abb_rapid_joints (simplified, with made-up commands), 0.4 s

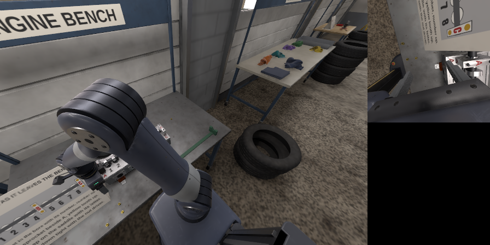R joints -39 31 98 7 47 -63, 372 282 179, -1 11 -99, 99 12 1, 84. Torso joints 574. Base. Head -40 48. Camera 1 103 778, 51 -43 -74, -65 -76 0
MoveAbsJ [-39.2,31.2,97.9,7.4,47.4,-62.9], v10, fine, tool0;
g_MoveTo 84.1;
Set_torso [573.9];
Set_base [0.0,0.0,0.0];
Set_head [-40.3,48.0];

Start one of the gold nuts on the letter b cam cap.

MoveAbsJ [-50.0,32.9,107.4,2.3,38.5,-53.5], v300, fine, tool0;
Set_head [-40.2,48.0];
